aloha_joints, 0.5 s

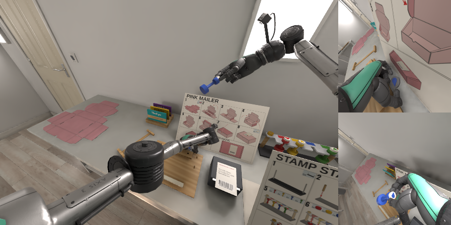R joints 89 32 -53 56 105 -86 42, 599 -117 411, -43 75 -50, 88 22 -43, 15, tips 16 30 124, 24 59 125, 8 60 125, -10 43 56, -22 42 51. L joints 67 -19 -88 26 33 -85 113, 565 -30 -4, 0 0 -100, -53 -85 0, 28, tips 15 -17 107, 16 -77 107, 6 -43 75, -10 -40 66, -21 -39 60. Torso joints 299. Base. Head 9 31. Camera 120 14 571, 80 13 -58, 15 -99 -1
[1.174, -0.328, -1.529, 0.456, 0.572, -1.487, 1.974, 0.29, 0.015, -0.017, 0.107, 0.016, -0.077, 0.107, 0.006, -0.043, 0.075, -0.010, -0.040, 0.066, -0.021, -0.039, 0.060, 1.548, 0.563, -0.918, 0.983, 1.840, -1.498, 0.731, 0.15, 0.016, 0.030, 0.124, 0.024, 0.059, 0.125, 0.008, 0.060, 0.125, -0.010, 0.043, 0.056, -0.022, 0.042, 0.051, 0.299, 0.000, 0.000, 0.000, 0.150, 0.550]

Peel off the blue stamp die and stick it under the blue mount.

[1.176, -0.296, -1.526, 0.512, 0.574, -1.510, 1.983, 0.30, 0.016, -0.017, 0.107, 0.016, -0.077, 0.108, 0.006, -0.043, 0.075, -0.010, -0.040, 0.066, -0.021, -0.039, 0.060, 1.548, 0.564, -0.918, 0.985, 1.841, -1.498, 0.733, 0.00, 0.017, 0.049, 0.118, 0.023, 0.055, 0.124, 0.005, 0.044, 0.117, -0.010, 0.043, 0.056, -0.021, 0.041, 0.051, 0.299, 0.000, 0.000, 0.000, 0.148, 0.550]
